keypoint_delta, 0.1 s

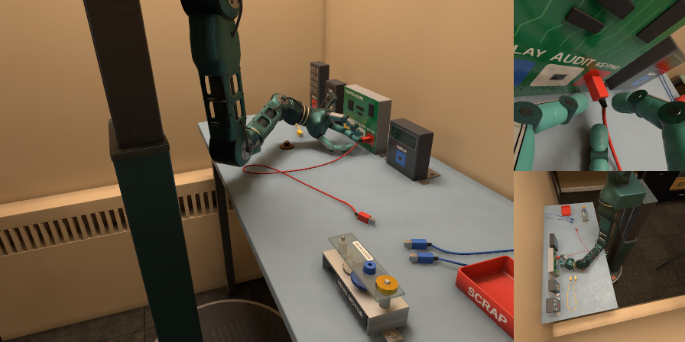R 258 420 1024, 79 31 -53, -46 -27 -85, 28, tips 0 -21 153, 20 11 151, -20 12 151. Base. Camera 461, -3 44 90, 100 6 0

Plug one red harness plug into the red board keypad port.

R488495509502501504498499496t500499500i500500501m499501501 B500500500
